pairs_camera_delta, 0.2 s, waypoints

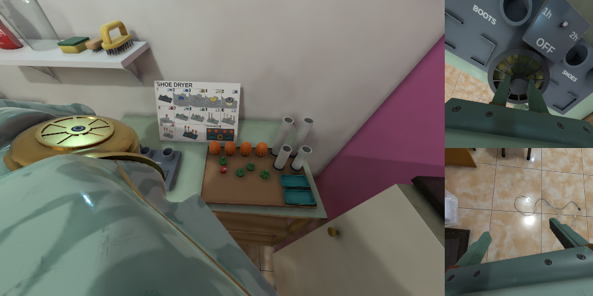R 52 997 311, -9 96 28, -96 -1 -27, 110. L -429 52 607, -2 68 74, 96 -20 20, 31. Base. Head 50 49. Camera 1390, 0 -66 -75

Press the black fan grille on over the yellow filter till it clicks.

R: position x=+0 y=+0 z=+0 | L: position x=+0 y=+3 z=+3 rotation rx=+0.6 ry=+0.9 rz=-0.7 grip=-10 | base forward=+0 left=+0 turn_left=+0.0
